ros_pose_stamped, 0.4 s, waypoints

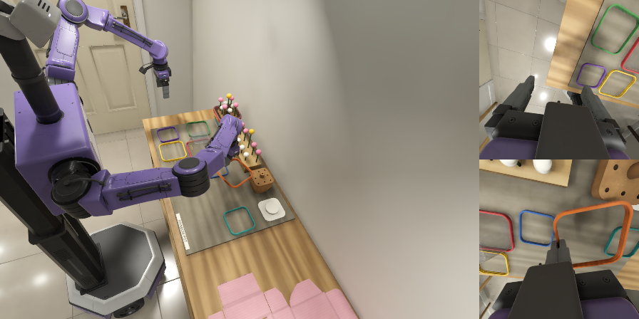R 589 -109 125, 0 0 -100, 25 -97 0, 4. L 481 399 191, 0 0 -100, 0 -100 0, 94. Base. Camera 184 -753 989, 40 54 -74, 87 -48 12
right_pose: {position: {x: 0.5886, y: -0.1095, z: 0.1252}, orientation: {x: -0.992, y: -0.123, z: -0.001, w: 0.001}}
right_gripper: {position: 0.0041}
left_pose: {position: {x: 0.4812, y: 0.3993, z: 0.1909}, orientation: {x: -1.000, y: 0.000, z: 0.000, w: 0.000}}
left_gripper: {position: 0.0940}
base: {forward: 0.0000, left: 0.0000, turn_left: 0.000}

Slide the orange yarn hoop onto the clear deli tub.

right_pose: {position: {x: 0.5500, y: -0.0164, z: 0.1408}, orientation: {x: -0.921, y: -0.390, z: 0.000, w: -0.002}}
right_gripper: {position: 0.0001}
left_pose: {position: {x: 0.4812, y: 0.3994, z: 0.1909}, orientation: {x: -1.000, y: 0.000, z: 0.000, w: 0.000}}
